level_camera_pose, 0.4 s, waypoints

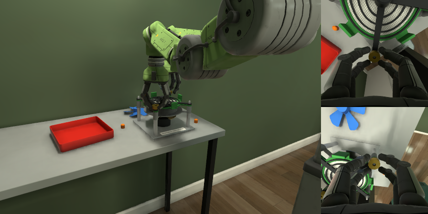R 48 247 970, 0 100 0, 75 0 66, 17, tips 19 -17 147, 18 17 147, -18 17 147, -18 -17 147. L -14 246 747, 0 100 0, 99 0 -17, 17, tips 19 16 147, 18 -17 146, -18 -17 147, -18 17 146. Base. Camera 1205, 1 32 95, 100 -2 0
R512562493500600500575500566017t500500500i500500500m500500500r500500500 L496561437500600500599500483017t500500500i500500500m500500500r500500500 B500500500

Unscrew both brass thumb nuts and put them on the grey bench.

R512562493500600500598500482016m500499500r500501500 L497562437500600500547500412017i500501500m500501500r500499500
